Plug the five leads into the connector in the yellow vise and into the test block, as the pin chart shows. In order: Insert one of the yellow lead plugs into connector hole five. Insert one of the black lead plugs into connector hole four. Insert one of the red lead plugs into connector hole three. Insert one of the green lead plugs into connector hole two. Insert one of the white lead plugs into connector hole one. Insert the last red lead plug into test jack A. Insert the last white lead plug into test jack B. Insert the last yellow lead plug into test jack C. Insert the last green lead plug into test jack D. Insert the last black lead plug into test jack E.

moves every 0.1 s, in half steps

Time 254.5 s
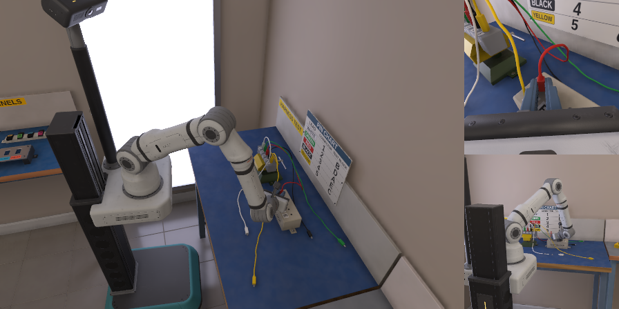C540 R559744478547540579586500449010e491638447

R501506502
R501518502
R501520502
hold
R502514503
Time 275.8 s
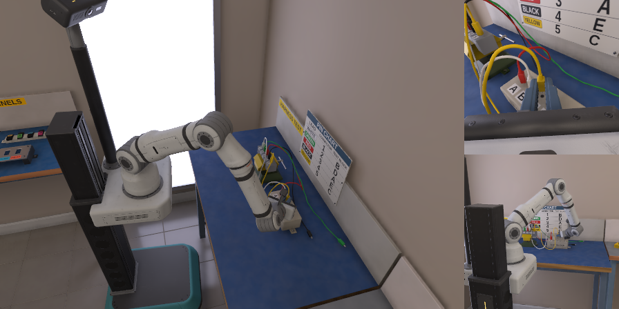C540 R562739464547539579586500449010e488638441

R497514502
R498512501
R500512500
R500516500
R500518500
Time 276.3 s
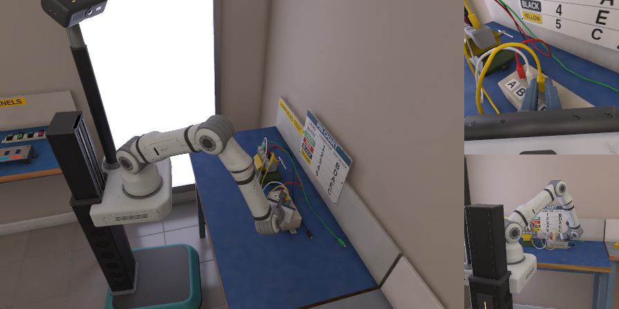C540 R562742464547539579586500449010e490641440

R500520500
R500526500
R500528500
R500524500
R500522500
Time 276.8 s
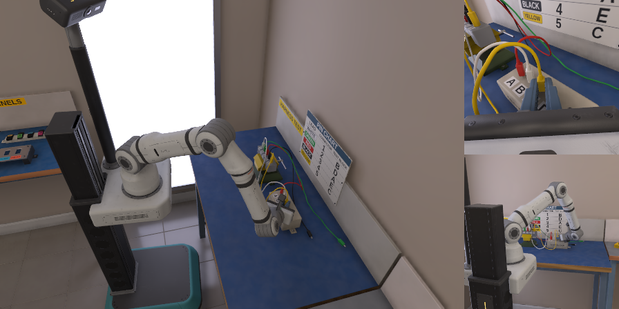C540 R562744464547537580586500449010e491644439

R500516500
R500508500
R500502500
R500496500
R500494500
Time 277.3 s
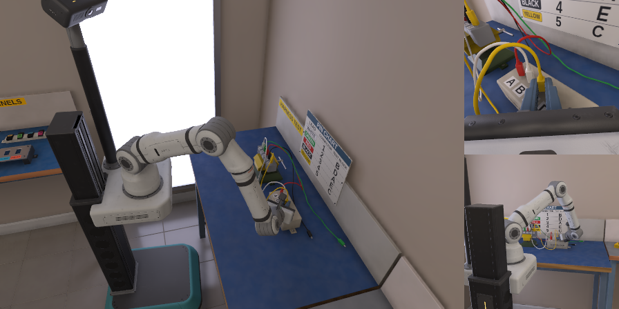C540 R562744464547539579586500449010e490642440

hold
hold
R499506498
R499516498
R500518500
